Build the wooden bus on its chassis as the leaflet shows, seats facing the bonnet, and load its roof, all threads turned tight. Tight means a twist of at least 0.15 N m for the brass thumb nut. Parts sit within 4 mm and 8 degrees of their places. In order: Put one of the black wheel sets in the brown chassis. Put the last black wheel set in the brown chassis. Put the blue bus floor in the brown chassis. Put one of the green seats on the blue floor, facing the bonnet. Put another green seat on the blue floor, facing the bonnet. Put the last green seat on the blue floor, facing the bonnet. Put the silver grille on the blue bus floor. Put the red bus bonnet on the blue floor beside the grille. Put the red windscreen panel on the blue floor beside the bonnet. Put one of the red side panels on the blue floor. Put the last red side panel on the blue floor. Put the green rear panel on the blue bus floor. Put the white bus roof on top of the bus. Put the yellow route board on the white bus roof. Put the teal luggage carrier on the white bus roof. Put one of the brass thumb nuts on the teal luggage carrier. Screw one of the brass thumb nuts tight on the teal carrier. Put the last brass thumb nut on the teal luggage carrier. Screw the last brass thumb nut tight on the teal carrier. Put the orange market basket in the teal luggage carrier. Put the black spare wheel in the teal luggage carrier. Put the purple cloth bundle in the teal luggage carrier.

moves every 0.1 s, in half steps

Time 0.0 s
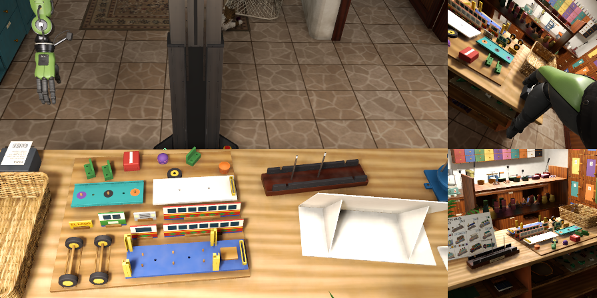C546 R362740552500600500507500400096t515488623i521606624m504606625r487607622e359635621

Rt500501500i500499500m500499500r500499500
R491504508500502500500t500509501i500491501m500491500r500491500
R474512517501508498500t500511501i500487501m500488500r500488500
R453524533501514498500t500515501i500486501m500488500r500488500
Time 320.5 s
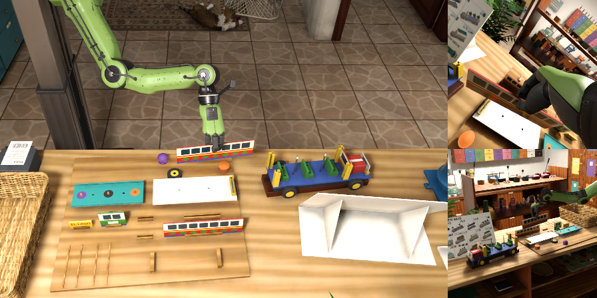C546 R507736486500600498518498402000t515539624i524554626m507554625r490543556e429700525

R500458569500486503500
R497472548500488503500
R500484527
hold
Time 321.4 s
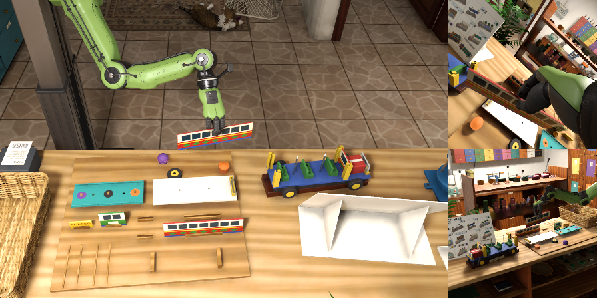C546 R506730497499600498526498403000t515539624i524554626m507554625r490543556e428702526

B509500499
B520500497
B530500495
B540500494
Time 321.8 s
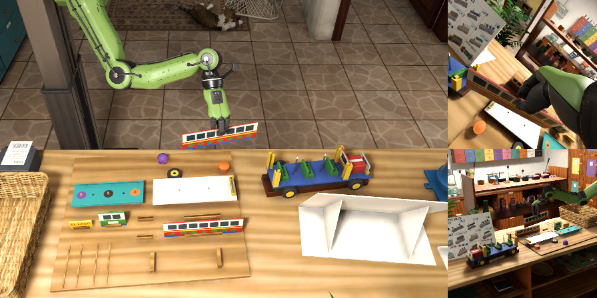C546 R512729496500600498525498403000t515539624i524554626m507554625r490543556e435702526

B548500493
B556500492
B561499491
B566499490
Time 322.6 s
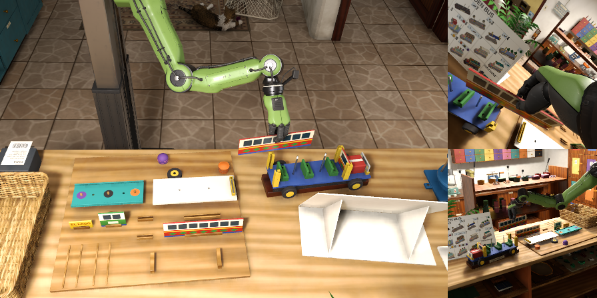C546 R558730492499600498520498402000t515539624i524554626m507554625r490543556e482702526

B564500492
B558500493
B551500492
B544500493
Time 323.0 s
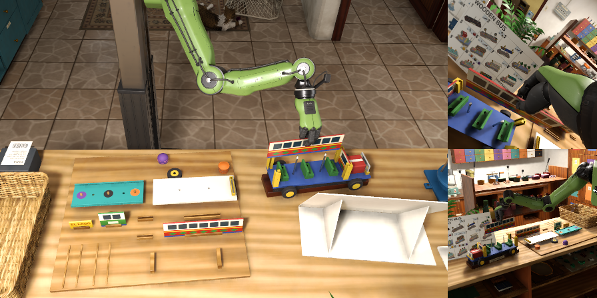C546 R581730489499600498518498402000t515539624i524554626m507554625r490543556e505702525

B535500495
B525500496
B514500497
hold
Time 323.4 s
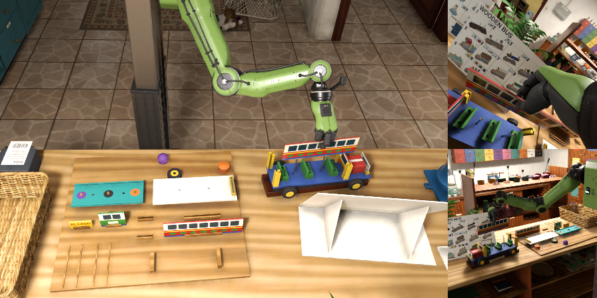C546 R591730487499600498517498401000t515539624i524554626m507554625r490543556e515702524

hold
hold
hold
hold
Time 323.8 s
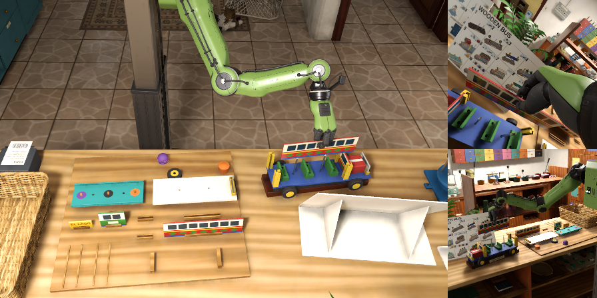C546 R590729487499600498517498401000t515539624i524554626m507554625r490543556e515702524

hold
hold
hold
hold
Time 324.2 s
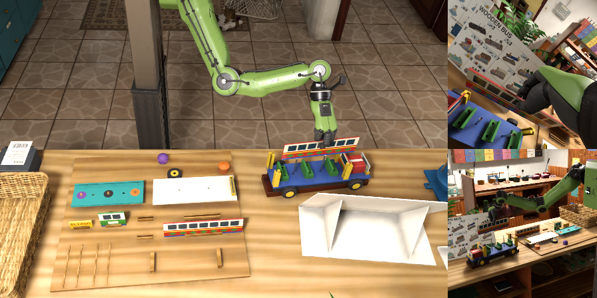C546 R590730487499600498517498401000t515539624i524554626m507554625r490543556e515702524

hold
R501516496501502498500
R499530492503506500500
R498524493
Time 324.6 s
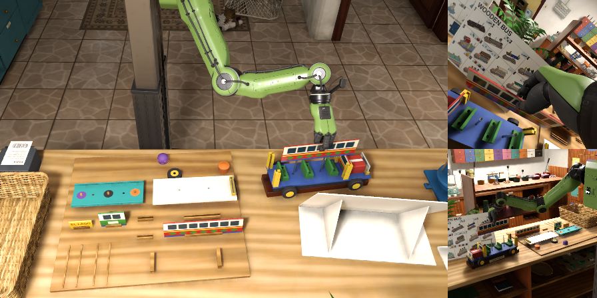C546 R590733486499600499515499401000t515539624i524554626m507554625r490543556e515702524

R500508497
hold
hold
R499504502
R500518500e498518499
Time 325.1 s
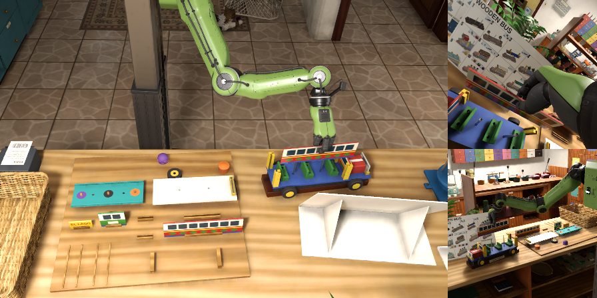C546 R590734486499600499514500401000t515539624i524554626m507554625r490543556e515702524

R500532500e500534500
R500538500e500542500
R502532501e500534500
R502518501e500520500
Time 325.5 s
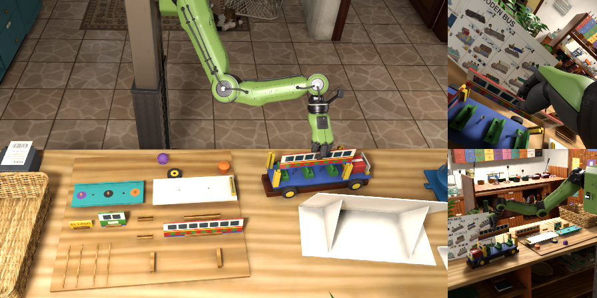C546 R590742486499600499514500401000t515539624i524554626m507554625r490543556e515710524

hold
hold
hold
Rt503512496m499495498
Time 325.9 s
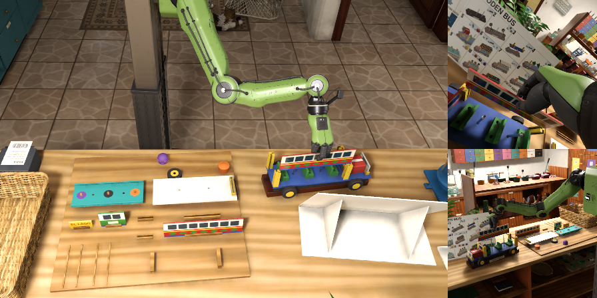C546 R590742486499600499514499401000t515539624i524554626m507554625r490543556e515711524

hold
R500494500
R499484502498500499500
R499482502
